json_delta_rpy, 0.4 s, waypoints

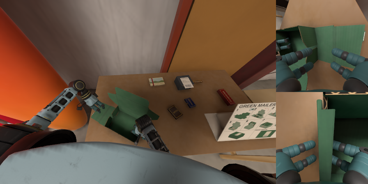R 220 7 3, -11 0 -99, 27 96 -3, 24, tips 18 -20 109, 19 20 109, -19 20 109, -19 -21 109. L 312 311 88, -26 -46 -85, 31 80 -52, 38, tips 18 27 111, 19 -27 112, -19 -27 111, -19 28 112. Base. Head 10 57. Camera 118 14 700, 54 9 -84, 17 -98 0

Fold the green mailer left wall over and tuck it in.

{"right": {"position": {"x": 0.0, "y": 2.9, "z": -7.1}, "rotation": {"roll": 1.9, "pitch": 0.7, "yaw": -0.1}, "grip": 0.08, "thumb": {"thumb_x": 0.0, "thumb_y": 8.1, "thumb_z": -0.1}, "index": {"index_x": 0.0, "index_y": -7.9, "index_z": 0.0}, "middle": {"middle_x": 0.0, "middle_y": -7.9, "middle_z": 0.0}, "ring": {"ring_x": 0.0, "ring_y": 7.8, "ring_z": -0.1}}, "left": {"position": {"x": 16.7, "y": 61.9, "z": -33.7}, "rotation": {"roll": -9.9, "pitch": 3.5, "yaw": -4.4}, "thumb": {"thumb_x": 0.0, "thumb_y": 0.9, "thumb_z": -0.3}, "index": {"index_x": 0.0, "index_y": -1.0, "index_z": -0.1}, "middle": {"middle_x": 0.0, "middle_y": 0.1, "middle_z": -0.5}, "ring": {"ring_x": 0.0, "ring_y": 0.0, "ring_z": -0.1}}}
